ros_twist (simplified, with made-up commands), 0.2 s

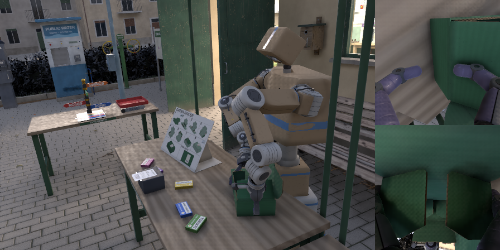R 243 166 60, 5 73 -68, -100 6 0, 126, tips 0 -86 138, 0 84 139. L 273 419 121, -3 -45 -89, -6 -89 45, 44, tips 0 31 130, 0 -30 131. Base. Camera 479 1376 800, 3 -94 -33, -100 0 -8

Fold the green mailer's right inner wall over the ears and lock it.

right_twist: {linear: {x: 0.000, y: 0.000, z: 0.000}, angular: {x: 0.00, y: 0.00, z: 0.00}}
right_gripper: {position: 0.126}
right_thumb: {thumb_x: 0.000, thumb_y: 0.000, thumb_z: 0.000}
right_index: {index_x: 0.000, index_y: 0.000, index_z: 0.000}
left_twist: {linear: {x: -0.006, y: -0.084, z: -0.015}, angular: {x: -0.23, y: 0.01, z: 0.00}}
left_gripper: {position: 0.045}
left_thumb: {thumb_x: 0.000, thumb_y: 0.000, thumb_z: 0.000}
left_index: {index_x: 0.000, index_y: 0.000, index_z: 0.000}
cmd_vel: {linear: {x: 0.000, y: 0.000}, angular: {z: 0.00}}
